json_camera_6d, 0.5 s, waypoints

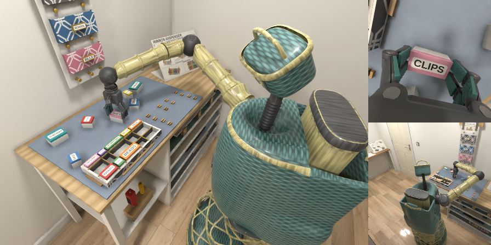R -371 -50 1122, -3 76 65, -95 -22 22, 82. Base. Camera 768, 3 -75 -66
{"arm": {"position": [-0.371, -0.050, 1.122], "rotation": [-0.311, 0.614, -0.725, -0.950, -0.225, 0.217], "gripper": 0.082}, "base": [0.000, 0.000, 0.000]}

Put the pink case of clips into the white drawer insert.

{"arm": {"position": [-0.369, -0.079, 1.096], "rotation": [-0.319, 0.612, -0.724, -0.947, -0.229, 0.224], "gripper": 0.076}, "base": [0.000, 0.000, 0.000]}
